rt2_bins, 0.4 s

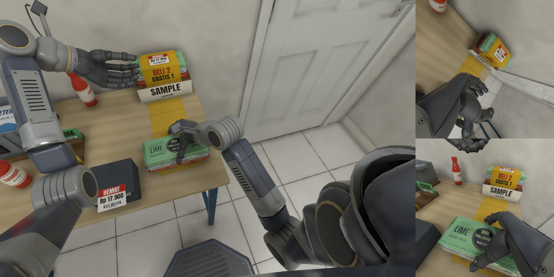R 460 -30 66, 0 50 -86, 100 -4 -2, 96, tips 15 -11 123, 24 104 124, 6 106 125, -10 41 61, -22 40 55. L 614 26 275, -6 -99 -13, -47 -8 88, 38, tips 15 -20 125, 21 -73 126, 4 -73 125, -12 -74 121, -28 -76 109. Base. Head -18 56. Camera 102 -22 612, 53 -17 -83, -31 -95 0

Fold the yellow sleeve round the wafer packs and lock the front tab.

0 128 128 130 128 128 128 0 128 128 128 128 129 128 128 128 128 128 128 130 129 127 130 128 128 128 128 128 128 154 128 128 128 128 128 128 128 128 128 128 128 128 128 128 128 128 128 128 128 128
